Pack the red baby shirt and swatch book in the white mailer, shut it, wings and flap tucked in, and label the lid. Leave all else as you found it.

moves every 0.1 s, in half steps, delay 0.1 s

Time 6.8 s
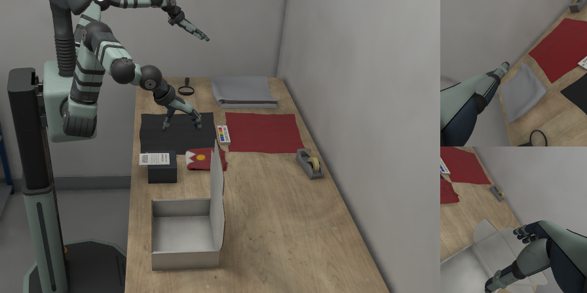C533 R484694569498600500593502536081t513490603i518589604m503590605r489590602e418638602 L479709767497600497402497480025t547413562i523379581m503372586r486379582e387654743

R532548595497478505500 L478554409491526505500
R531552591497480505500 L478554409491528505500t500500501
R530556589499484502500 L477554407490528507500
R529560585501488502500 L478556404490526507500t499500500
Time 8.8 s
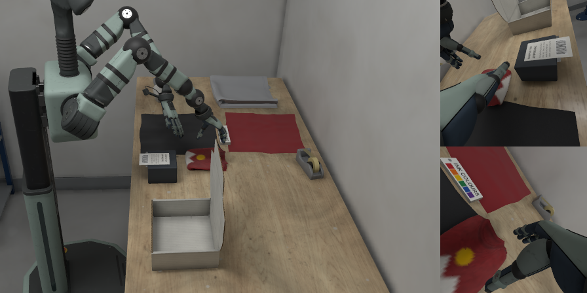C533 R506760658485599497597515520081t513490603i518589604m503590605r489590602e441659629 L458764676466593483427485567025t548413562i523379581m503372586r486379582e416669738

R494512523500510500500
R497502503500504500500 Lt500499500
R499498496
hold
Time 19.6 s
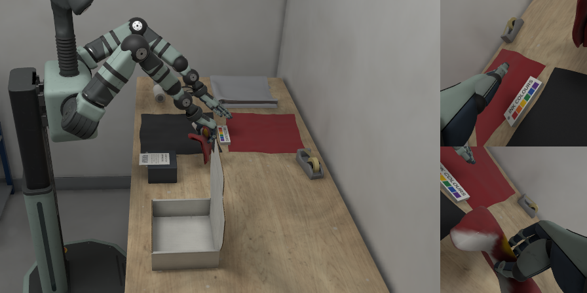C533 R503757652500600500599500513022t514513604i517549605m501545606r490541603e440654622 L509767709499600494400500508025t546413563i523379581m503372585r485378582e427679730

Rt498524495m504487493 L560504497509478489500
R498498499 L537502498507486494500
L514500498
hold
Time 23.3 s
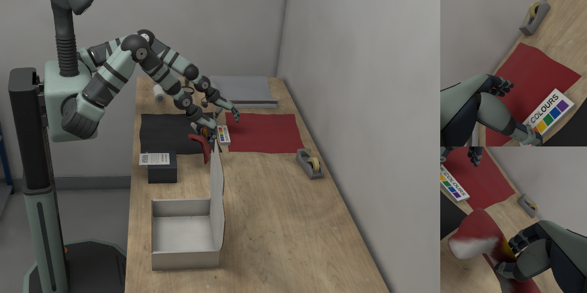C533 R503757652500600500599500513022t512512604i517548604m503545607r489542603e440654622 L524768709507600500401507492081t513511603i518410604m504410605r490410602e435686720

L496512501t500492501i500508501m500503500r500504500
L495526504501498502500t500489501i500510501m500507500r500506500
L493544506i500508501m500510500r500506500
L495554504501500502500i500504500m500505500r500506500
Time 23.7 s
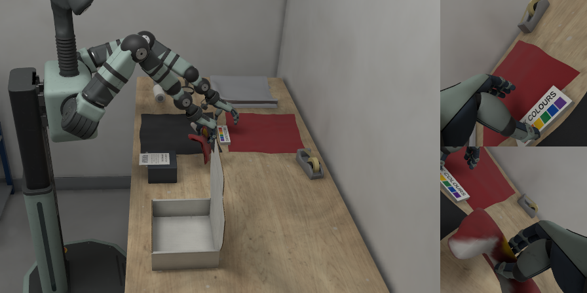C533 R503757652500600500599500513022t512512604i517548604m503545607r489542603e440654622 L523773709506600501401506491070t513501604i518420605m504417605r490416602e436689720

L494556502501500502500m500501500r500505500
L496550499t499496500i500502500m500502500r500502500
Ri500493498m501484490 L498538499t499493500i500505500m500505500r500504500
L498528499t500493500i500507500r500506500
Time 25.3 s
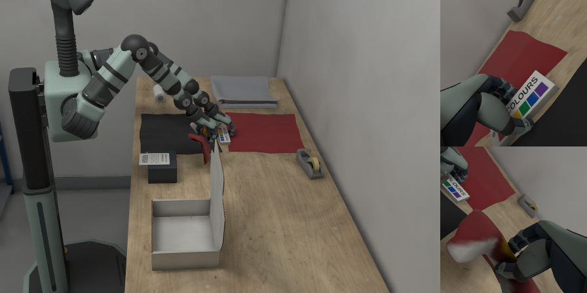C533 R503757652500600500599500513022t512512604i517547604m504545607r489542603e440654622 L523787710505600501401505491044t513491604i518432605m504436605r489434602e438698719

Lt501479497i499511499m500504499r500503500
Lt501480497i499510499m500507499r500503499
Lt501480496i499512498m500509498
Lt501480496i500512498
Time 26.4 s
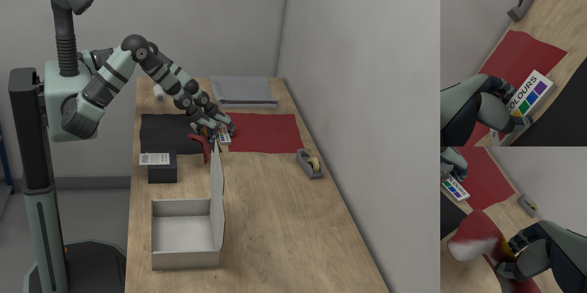C533 R503757652499600500599501515022t512512605i517547604m504545607r489542603e440654622 L522786710505600501401505491040t513488604i518435605m503435605r489436602e438697719

R488486510496478514500 L496452499
R485484513496470516500 L492440502t499479496
R483482513498466515500t501525495i500494498 L480442510500498500500
R484482515498464515500 L466454518500496500500
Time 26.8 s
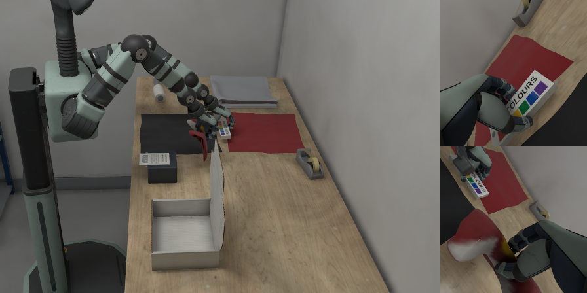C533 R500754655489599496593512534022t513512605i517548604m504545607r489542603e441652617 L521776711505600501401505490040t512488604i518435605m503435605r489435602e436688721

R484482515500464515500 L455462525500494500500
R484482515500464515500 L449468532500492500500e469464538
R484482515501464512500 L447468532500492500500
R483484513505462509500 L447468532500494500500
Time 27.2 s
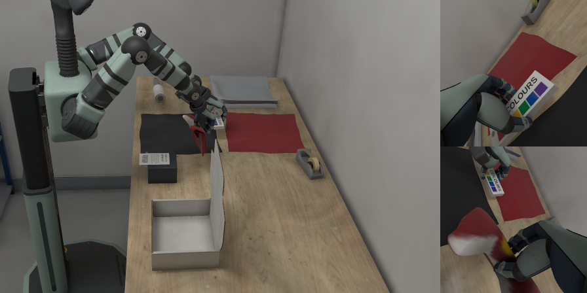C533 R497751658481598492581520555022t513512605i518548605m504545607r489542603e442652614 L512769716506600501401506486040t512488604i518435605m503435605r489435602e431681727

R483484513507462508500 L449470532500494500500
R482484511506462507500 L448470530500494500500
R483484513507462504500 L448468530500494500500
R481484514509464504500 L446468530501494502500
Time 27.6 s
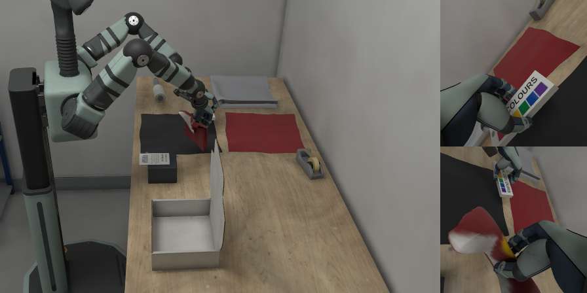C533 R494747661478597491561521576022t513512605i518548605m504545607r489542603e444653610 L502763723506600501402506482040t512488604i518435605m503435605r489435602e422673734

R481484514511464503500 L446470530501494502500
R482484511513462500500 L448470530500494500500
R482484511513462500500 L448470530500492500500
R482484511514464498500 L448470530500492500500
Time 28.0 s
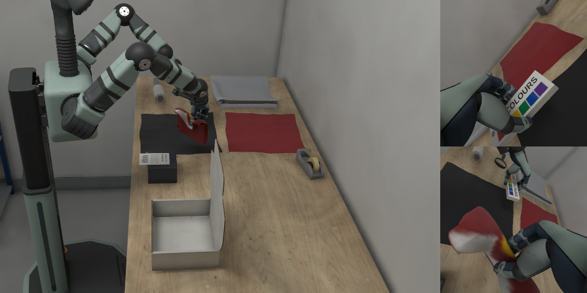C533 R490744665479598494535513593022t513512605i518548605m504545607r489542603e447654605 L490756731506600502403506476040t512488604i518435605m503435605r489435602e410665741

R482484511515466496500 L450470529500494500500
R482484511515466496500 L453472526501494502500
R482484511517466493500 L467480516
R482484509519466493500 L481488507
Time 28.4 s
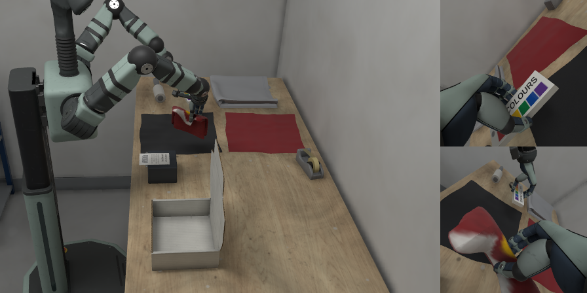C533 R488741667483599499513503599022t513512605i518548605m504545607r489542603e449656603 L481751736505600502404506473040t512488604i518435605m503435605r489435602e402662745

R484486509519468493500 L490494503
R484486509520468490500 L496496499500500500500
R482486509519468488500
R481484507519470488500
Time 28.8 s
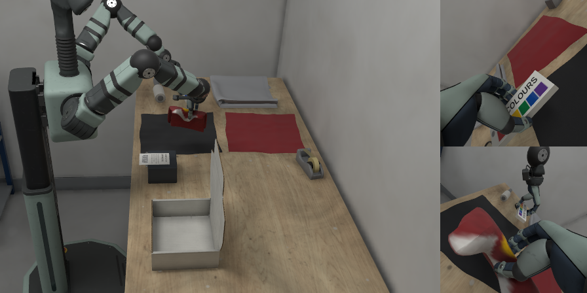C533 R485738670490599510489489599022t513512605i518548605m504545607r489542603e451657600 L480750737505600502404505472040t512488604i518435605m503435605r489435602e399661746

R485486506518476489500
R488492503512484492500
R494496502507492496500 L499498498
hold
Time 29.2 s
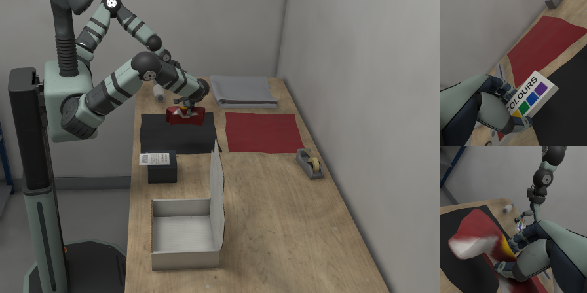C533 R483736672494598520473479594022t513512605i518548605m504545607r489542603e452658598 L480750737505600502404505472040t512488604i518435605m503435605r489435602e399661746

R498498499t499524495
L498498499
hold
B498496499
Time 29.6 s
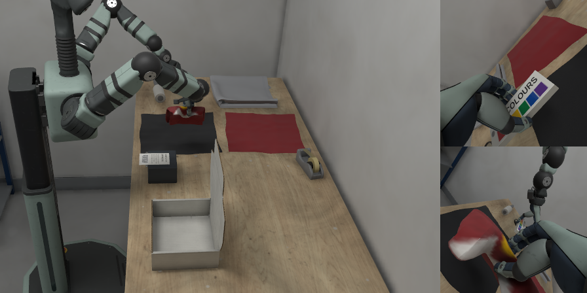C533 R482736672494598520473479594022t513512605i518548605m504545607r489542603e452658598 L480750737505600502404505472040t512488604i518435605m503435605r489435602e399661746

B495488497
B492479495
B488471493
B485463490
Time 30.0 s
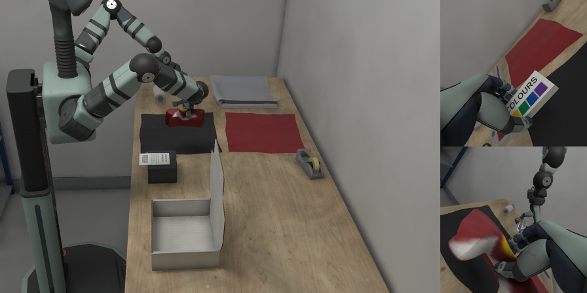C533 R482736666495598520474479594022t513512605i518548605m504545607r489542603e451658592 L480751730505600501404505473040t512488604i518435605m503435605r489435602e399661740

B482456488
B479450487
B477446486
B475441485
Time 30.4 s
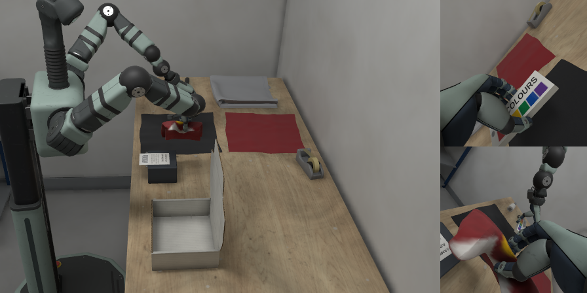C533 R480736636495598520478479595022t513512605i518548605m504545607r489542603e446658563 L481751700505600501403505477040t512488604i518435605m503435605r489435602e400661713

Lt501479496m501508498r500501501 B474438484
B473435483
B472434483
Lr500503500 B472435483
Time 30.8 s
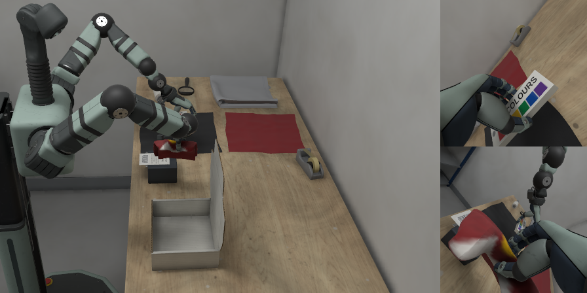C533 R477736605496598521482479596022t513512605i518548605m504545607r489542603e440658538 L480750670505600501402505481040t512488604i518435605m504435605r489435603e400661690

B473436484
B474438484
B476441485
B478446486
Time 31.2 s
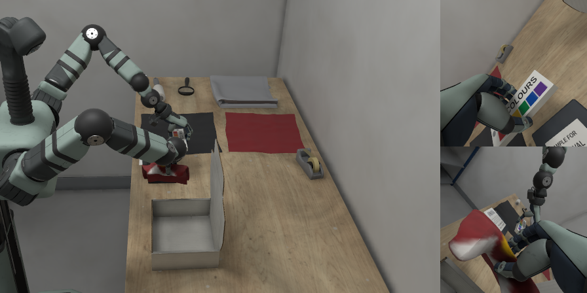C533 R470736567497598521487479597022t513512605i518548605m504545607r489542603e429658498 L477750631505600501401505487040t512488604i518435605m504435605r489435603e399661652

B480452488
B482459489
B486466491
Rt498524495 B489473493
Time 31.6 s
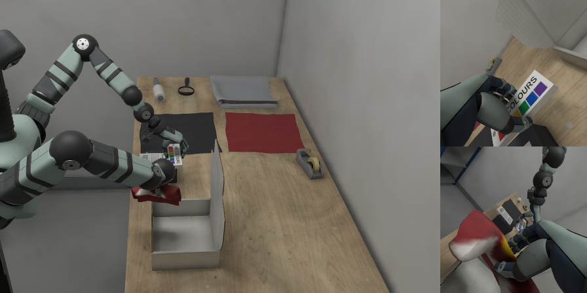C533 R466736545498598521490479597022t513512605i518548605m504545607r489542603e424659481 L475750609505600501401505490040t512488604i518435605m504435605r489435603e397661635

B492481495
B496490497
hold
hold
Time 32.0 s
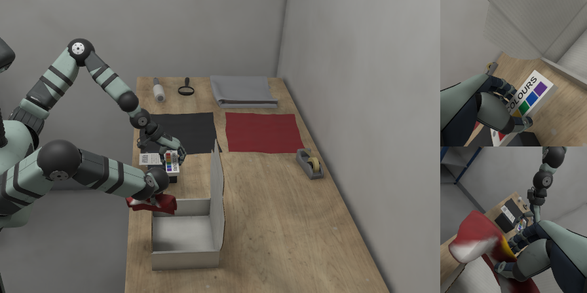C533 R464736537498598521491479597022t513512605i518548605m504545607r489542603e420659471 L474750601505600501401505491040t512488604i518435605m504435605r489435603e396661625

hold
hold
hold
hold
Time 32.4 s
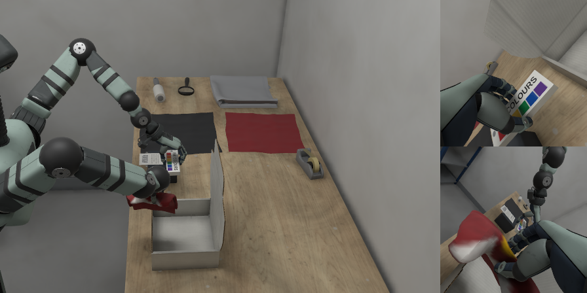C533 R464736538498598521491479597022t513512605i518548605m504545607r489542603e420658471 L474751602505600501401505491040t512488604i518435605m504435605r489435603e396661626

Lt502479496r500504499
hold
hold
hold
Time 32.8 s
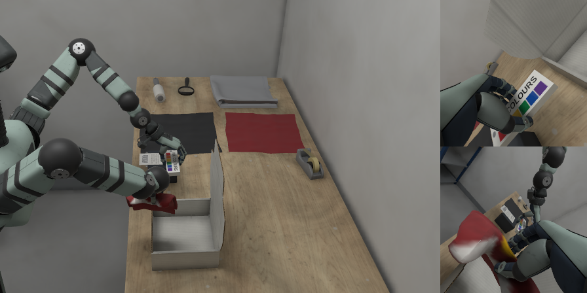C533 R464736538498598521491479597022t513512605i518548605m504545607r489542603e420658471 L474750602505600501401505491040t513488605i518435605m504436605r489436602e396661626

R512502507
R530506518
R551512531
R566514539
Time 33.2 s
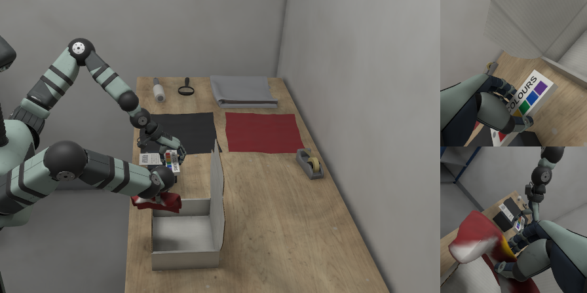C533 R471737542498598521491479597022t513512605i518548605m504545607r489542603e425664474 L474750602505600501401505491040t513488605i518435605m504436605r489436602e396661626

R571518544502498499500
R567522545
R547536540502500501500
R527550536504500501500 Lt499479496r500502500
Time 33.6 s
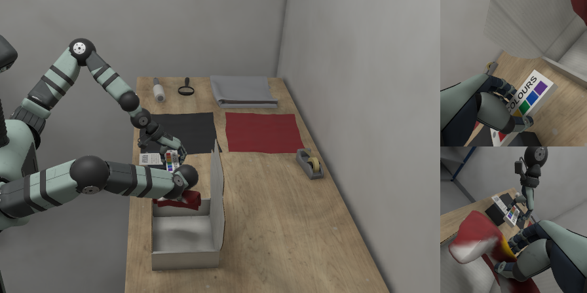C533 R485743551497598521490478597022t513512605i518548605m504545607r489542603e435680481 L474751602505600501401505491040t513488605i518435605m504436605r489436602e396661626

R514562533
R506566529504502499500
R500562523
R500554515
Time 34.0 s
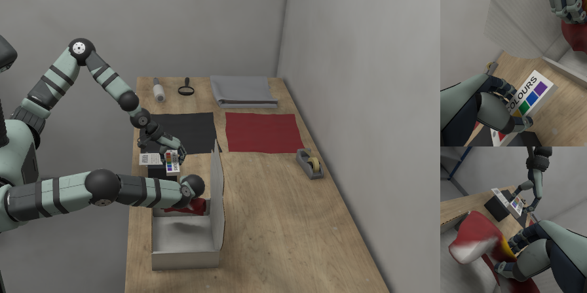C533 R487755557497597524491476597022t513512605i518548605m504545607r489542603e438690486 L474750602505600501401505491040t512488605i518435605m504436605r489436603e396661626

R499546504
R498540494499500498500
R497534484493500498500
R499532475487500498500
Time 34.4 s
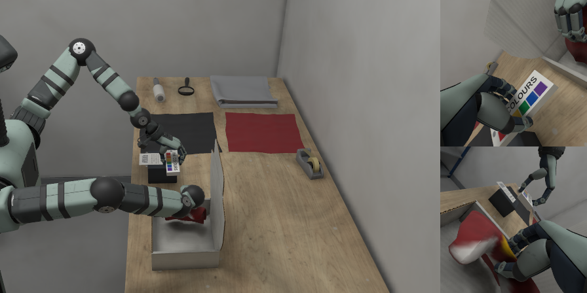C533 R488766557498598522490478597022t513512605i518548605m504545607r489542603e439698488 L474750602505600501401505491040t512488605i518435605m504436605r489436603e396661626

R500530471480500497500
R500536471477500498500t499519497i500495498m500488493
R500540479477500498500t500507500i500499500m500496499r500499500
R503536489481500499500t501501500i500502501m501501501r500501500
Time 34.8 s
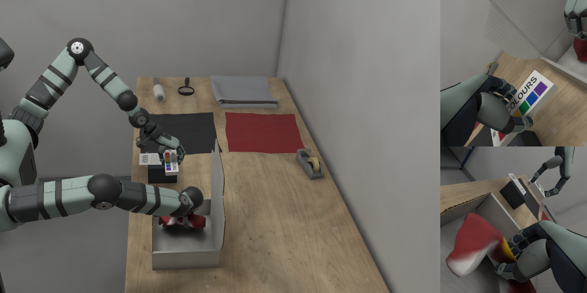C533 R487772551499600507490493599024t512510605i518547604m501545606r489542603e439697491 L473750601505600501401506491040t512488605i518435605m504436605r489436603e396661626

R503510495489500499500i500501500m503502501r500501500
R496496495494500500500t500501500i500501500m501501500r500501500
Rt500501500i500501500m501501500r500501500
R493496496498500499500t500498499i500503500m501503499r500503500
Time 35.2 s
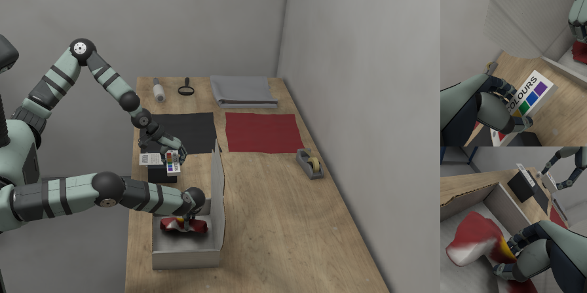C533 R489774551499600502490498599027t513509605i518549605m503547607r489543603e438697493 L474751602505600501401505491040t512488605i518435605m504436605r489436603e396661626

R497498497i500509500m501508498r500507500
R499498498498500499500t499497499i500512500m500513498r501511500
R499494496t499497500i500514500m499514499r500518500
R497492497t499495500i500513500m499516500r500519499
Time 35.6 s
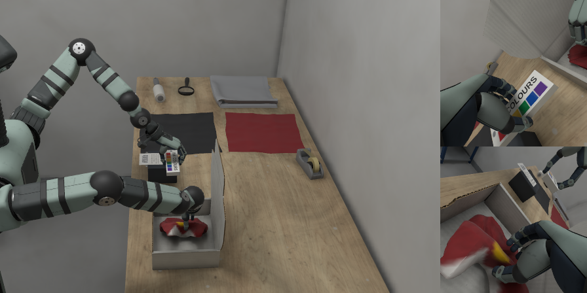C533 R488774551500600500490500599040t513506604i518559605m504557605r490552603e438696493 L474751602505600501401505491040t512488605i518435605m504436605r489436603e396661626

R496490495t500493500i500512500m499514500r500514500
R494490495t500491500i500512500m500513500r500515499
R496488495t500490500i500511500m500512500r500514500
R496490495t500490499i500511500m500511500r500514499
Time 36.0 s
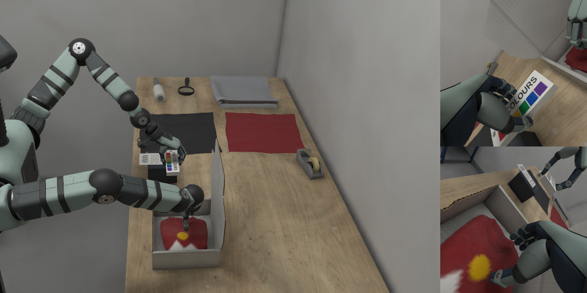C533 R488772550500600500490500599065t512498604i518575605m503575605r489573603e438695493 L474750602505600501401505491040t512488605i518435605m504436605r489436603e396661626

R497488497i499508500m500511500r500510500
R497480497i499506500m500509500r500510500
R496458495i500505499r500506500
R496440495
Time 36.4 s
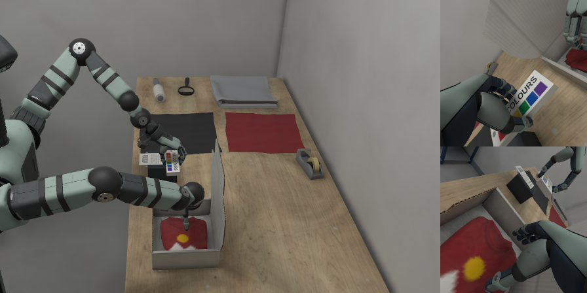C533 R488769550500600500490500599081t512490603i517587605m503588605r489588602e437693493 L474751602505600501401505491040t512488605i518435605m504436605r489436603e396661626

R496430493500502500500r500501500
R496430487500506500500
R495446470500518500500
R495466454500528500500
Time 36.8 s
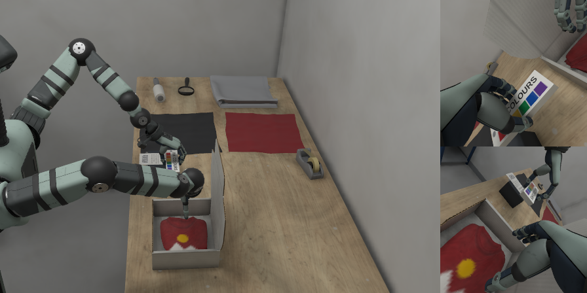C533 R488755548500600500493500600081t512489603i518586605m503589605r489590602e435684491 L474750602505600501401505491040t512488605i518435605m504436605r489436603e396661626

R493478442500534500500
R494484437500536500500
R494486437500538500500 Li499510499r501503499
R494486437500538500500
